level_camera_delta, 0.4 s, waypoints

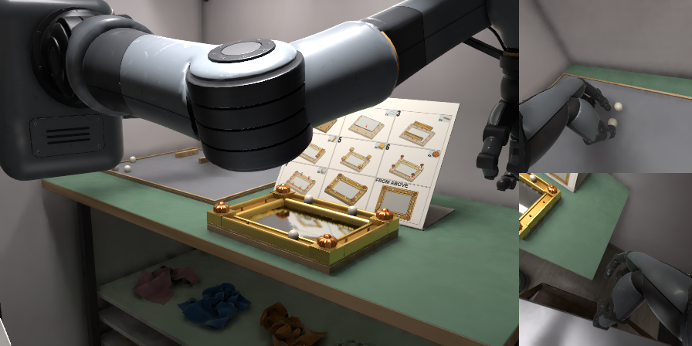R 290 165 591, -34 90 -26, 71 43 56, 28, tips 17 16 108, 27 77 109, 6 44 74, -13 40 66. L -110 337 1601, 34 94 -6, 8 -9 -99, 15, tips 16 -24 123, 25 -68 125, 6 -43 75, -13 -40 66. Base. Camera 393, 0 25 97, 100 -1 0

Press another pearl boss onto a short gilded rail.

R500500500500500500501t501499500i500500500m500500499r500500500 L501530501500500500501t500500500i500500500m500500500r500500500 B500500500
